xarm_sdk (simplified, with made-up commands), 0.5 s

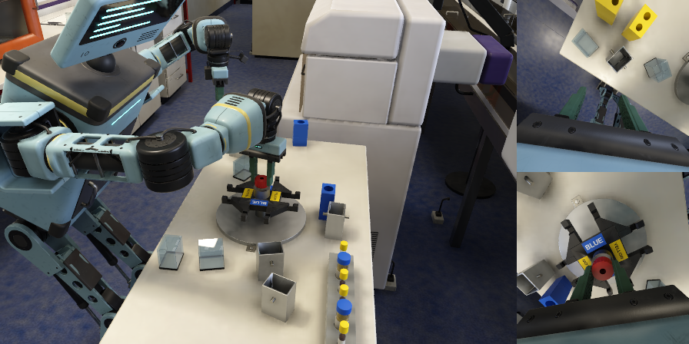R 536 -27 128, 0 0 -100, -97 25 0, 34. L 330 321 194, 0 0 -100, 36 -93 0, 59. Base. Camera 695 -970 727, -15 84 -52, 98 18 1
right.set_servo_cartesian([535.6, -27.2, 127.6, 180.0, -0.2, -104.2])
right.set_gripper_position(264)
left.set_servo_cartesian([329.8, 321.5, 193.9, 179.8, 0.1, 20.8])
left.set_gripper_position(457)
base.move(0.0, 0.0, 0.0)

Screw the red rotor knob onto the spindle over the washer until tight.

right.set_servo_cartesian([535.3, -27.2, 128.7, 180.0, -0.4, -101.3])
right.set_gripper_position(356)
left.set_servo_cartesian([329.8, 321.6, 194.1, 179.8, 0.0, 20.8])
base.move(-0.1, 0.1, 0.0)
